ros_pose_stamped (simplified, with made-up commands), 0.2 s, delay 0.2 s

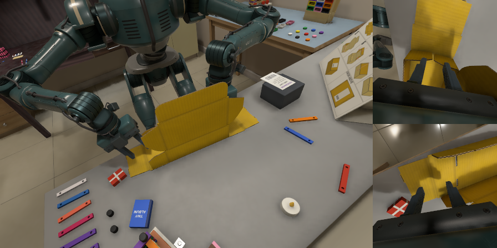R 483 -181 752, 8 30 -95, -5 95 30, 49. L 478 117 774, 3 -1 -100, 100 4 3, 37. Base. Camera 873 -94 1198, -68 15 -72, 35 93 -14
right_pose: {position: {x: 0.4828, y: -0.1814, z: 0.7518}, orientation: {x: -0.021, y: 0.987, z: 0.151, w: 0.044}}
right_gripper: {position: 0.0488}
left_pose: {position: {x: 0.4776, y: 0.1171, z: 0.7736}, orientation: {x: 0.693, y: 0.721, z: 0.008, w: 0.013}}
left_gripper: {position: 0.0373}
base: {forward: 0.0000, left: 0.0000, turn_left: 0.000}

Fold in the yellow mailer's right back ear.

right_pose: {position: {x: 0.5521, y: -0.1919, z: 0.7546}, orientation: {x: -0.028, y: 0.948, z: 0.313, w: 0.044}}
right_gripper: {position: 0.0138}
left_pose: {position: {x: 0.4751, y: 0.1179, z: 0.7515}, orientation: {x: 0.693, y: 0.721, z: 0.000, w: 0.003}}
left_gripper: {position: 0.0398}
base: {forward: 0.0000, left: 0.0001, turn_left: 0.000}
